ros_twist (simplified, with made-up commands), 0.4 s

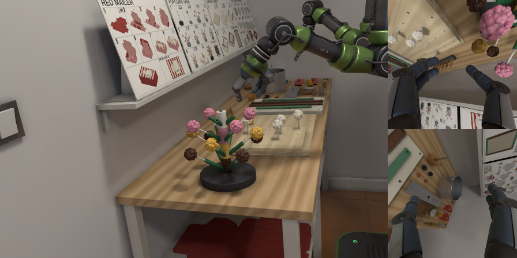R 458 -506 308, 68 -52 -52, 41 -31 86, 126, tips 0 -75 146, 12 74 147, -12 74 147. L 488 334 245, 32 -42 -85, 68 72 -10, 52, tips 0 35 145, 12 -34 146, -12 -34 146. Base. Camera 191 1496 507, 38 -88 -29, -92 -36 -12

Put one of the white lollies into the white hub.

right_twist: {linear: {x: 0.000, y: 0.000, z: 0.000}, angular: {x: 0.00, y: 0.00, z: 0.00}}
right_gripper: {position: 0.126}
right_thumb: {thumb_x: 0.000, thumb_y: 0.000, thumb_z: 0.000}
right_index: {index_x: 0.000, index_y: 0.000, index_z: 0.000}
right_middle: {middle_x: 0.000, middle_y: 0.000, middle_z: 0.000}
left_twist: {linear: {x: -0.049, y: -0.203, z: -0.102}, angular: {x: -0.25, y: 0.25, z: -0.20}}
left_gripper: {position: 0.052}
left_thumb: {thumb_x: 0.000, thumb_y: 0.000, thumb_z: 0.000}
left_index: {index_x: 0.000, index_y: 0.000, index_z: 0.000}
left_middle: {middle_x: 0.000, middle_y: 0.000, middle_z: 0.000}
cmd_vel: {linear: {x: 0.000, y: 0.000}, angular: {z: 0.000}}
